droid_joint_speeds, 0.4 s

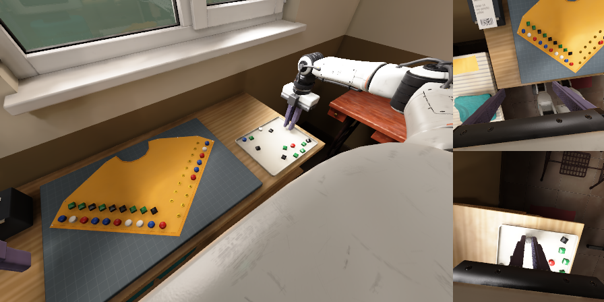R joints 67 76 -78 65 -91 78 -101, 424 -612 828, 0 0 -100, -100 0 0, 17. L joints 104 59 -81 126 -71 102 -110, 340 230 1040, 0 0 -100, 0 -100 0, 128. Torso joints 357. Base. Camera 132 -47 1323, 52 -39 -76, -60 -80 0

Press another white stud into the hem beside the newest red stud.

[0.13, 0.12, 0.09, 0.52, -0.08, 0.24, 0.41, 1.00, 0.00, 0.00, 0.00, 0.00, 0.00, 0.00, 0.00, 0.00, 0.000, 0.000, 0.000, 0.000]
